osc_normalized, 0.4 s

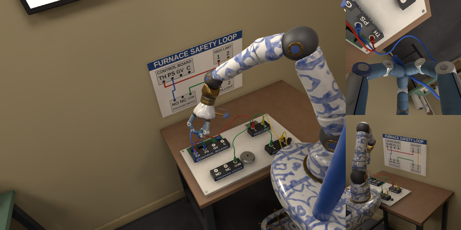R 396 358 218, -14 45 -88, -46 76 46, 1, tips 0 -7 130, 9 4 133, -8 3 133. Base. Camera -289 593 947, 76 -16 -63, -35 -92 -19

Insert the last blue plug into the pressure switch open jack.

[-0.409, -0.108, -0.462, 0.274, 0.234, -0.148, 0.99, 0.000, 0.000, 0.000, 0.000, 0.000, 0.000, 0.000, 0.000, 0.000, 0.000, 0.000, 0.000]
